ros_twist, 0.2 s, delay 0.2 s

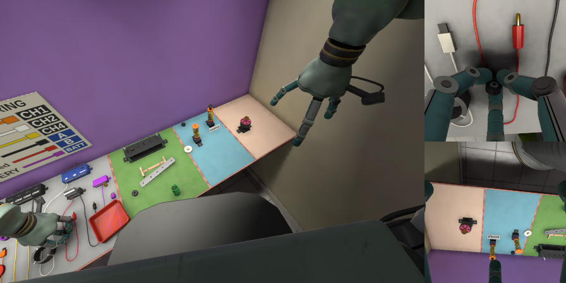R 356 -277 375, 0 0 -100, 0 100 0, 142, tips 0 -82 147, 71 41 147, -71 41 147. L 248 501 16, 0 0 -100, 75 -66 0, 7, tips 0 10 146, 11 -6 146, -10 -5 146. Base. Camera 97 -9 667, 59 -9 -80, -14 -99 0

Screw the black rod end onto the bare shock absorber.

right_twist: {linear: {x: 0.000, y: 0.000, z: 0.000}, angular: {x: 0.00, y: 0.00, z: 0.00}}
right_gripper: {position: 0.142}
right_thumb: {thumb_x: 0.000, thumb_y: 0.000, thumb_z: 0.000}
right_index: {index_x: 0.000, index_y: 0.000, index_z: 0.000}
right_middle: {middle_x: 0.000, middle_y: 0.000, middle_z: 0.000}
left_twist: {linear: {x: 0.008, y: -0.006, z: 0.095}, angular: {x: 0.00, y: 0.00, z: 0.00}}
left_gripper: {position: 0.000}
left_thumb: {thumb_x: 0.000, thumb_y: 0.000, thumb_z: 0.000}
left_index: {index_x: 0.000, index_y: 0.000, index_z: 0.000}
left_middle: {middle_x: 0.000, middle_y: 0.000, middle_z: 0.000}
cmd_vel: {linear: {x: 0.000, y: 0.000}, angular: {z: 0.00}}
